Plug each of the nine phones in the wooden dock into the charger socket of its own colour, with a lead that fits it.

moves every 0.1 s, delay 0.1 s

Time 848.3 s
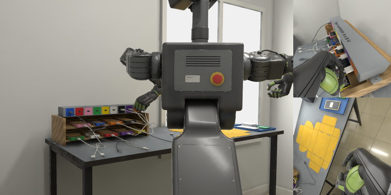C503 R664511623409541501535577554009t517530607i518564608m506544574r490540566l479539559e687478532 L495542656474589537582500557000t518459605i520449607m506457571r490460563l479461556e485471600

L495497507m500500497l500500498
L494498509m500500497r500500497l500500498
L493499511m500500497l500500498
L492499512m500500497r500499497l500499498
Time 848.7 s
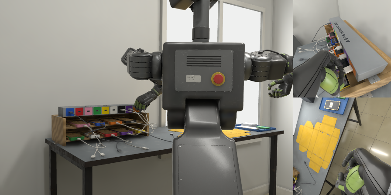C503 R664511622409541501535577554009t517530607i518564608m506544574r490540566l479539559e687478532 L495542657474589537582500557000t518459605i520449607m506457567r490460560l479460554e486471600

L491499512m500500497r500499497l500499498
hold
Lm500499498r500499498l500499499
Ll500499499
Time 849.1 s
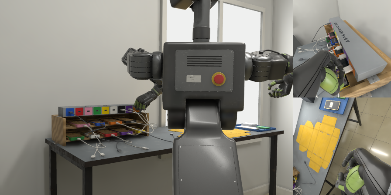C503 R664511622409541501535576554009t517530607i518564608m506544574r490540566l479539559e687477532 L495542657474589537582500557000t518458604i520448607m506456564r490459557l478459552e486472600

Lm500499499r499499499
Lr499498499
L494498508
L496498503
